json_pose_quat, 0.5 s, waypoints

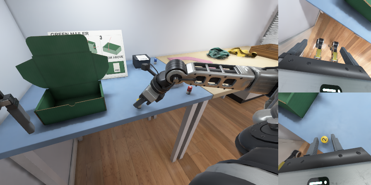R 421 -276 37, 54 27 -79, 45 -89 0, 42. L 387 113 142, 0 0 -100, 0 -100 0, 110. Base. Head -36 35. Camera 111 -52 351, 66 -48 -57, -59 -81 0
{"right": {"position": [0.421, -0.276, 0.037], "rotation": [0.075, -0.921, -0.219, -0.313], "gripper": 0.042}, "left": {"position": [0.387, 0.113, 0.142], "rotation": [0.001, 1.000, 0.000, 0.000], "gripper": 0.110}, "base": [0.000, 0.000, 0.000], "head": [-0.627, 0.610]}

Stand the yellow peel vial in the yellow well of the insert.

{"right": {"rotation": [0.074, -0.921, -0.219, -0.312], "gripper": 0.013}}
